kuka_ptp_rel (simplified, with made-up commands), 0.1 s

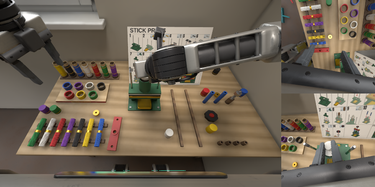R joints 89 28 -100 126 -142 81 92, 438 -20 232, 68 18 -71, 25 -97 0, 16. L joints 86 65 -66 122 -80 108 -51, 350 261 310, 0 0 -100, 94 -34 0, 69. Torso joints 434. Base. Head 0 55. Camera 112 0 536, 57 0 -82, 0 -100 0

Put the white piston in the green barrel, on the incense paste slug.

R: PTP_REL {A1 -0.20, A2 -0.18, A3 -0.21, A4 0.00, A5 -0.59, A6 0.12, A7 0.25}
R: GRIP(11.1)
